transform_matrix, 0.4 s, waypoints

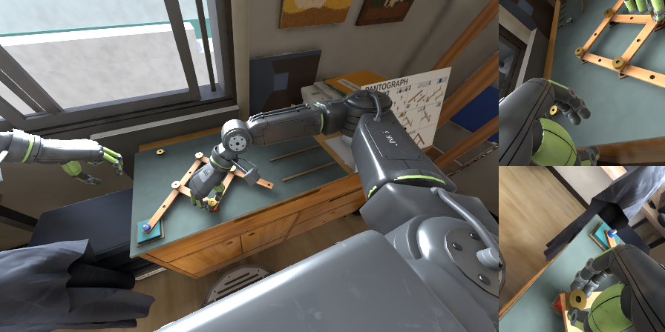R 347 -6 56, 1 0 -100, -19 98 0, 17, tips 13 29 124, 24 61 125, 6 61 125, -10 43 56, -22 42 51. L 488 244 132, 0 0 -100, -34 94 0, 36, tips 14 -22 124, 23 -73 126, 6 -72 125, -10 -40 66, -21 -39 60. Base. Head -21 51. Camera 94 -27 509, 58 -23 -78, -36 -93 0
right matrix: -0.982 -0.187 0.005 0.347 -0.187 0.982 -0.002 -0.006 -0.005 -0.003 -1.000 0.056; gripper: 0.017; thumb: 0.013 0.029 0.124; index: 0.024 0.061 0.125; middle: 0.006 0.061 0.125; ring: -0.010 0.043 0.056; little: -0.022 0.042 0.051
left matrix: -0.939 -0.343 0.001 0.488 -0.343 0.939 -0.004 0.244 0.000 -0.004 -1.000 0.132; gripper: 0.036; thumb: 0.014 -0.022 0.124; index: 0.023 -0.073 0.126; middle: 0.006 -0.072 0.125; ring: -0.010 -0.040 0.066; little: -0.021 -0.039 0.060
base: 0.000 0.000 0.000
head: -0.372 0.890

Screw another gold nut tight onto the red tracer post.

right matrix: -0.995 0.104 0.004 0.347 0.104 0.995 -0.001 -0.006 -0.004 -0.001 -1.000 0.056; gripper: 0.003; thumb: 0.019 0.058 0.112; index: 0.021 0.047 0.120; middle: 0.005 0.048 0.119; little: -0.021 0.042 0.051
left matrix: -0.939 -0.343 0.002 0.488 -0.343 0.939 -0.004 0.244 0.000 -0.004 -1.000 0.132; thumb: 0.015 -0.022 0.124
head: -0.370 0.891
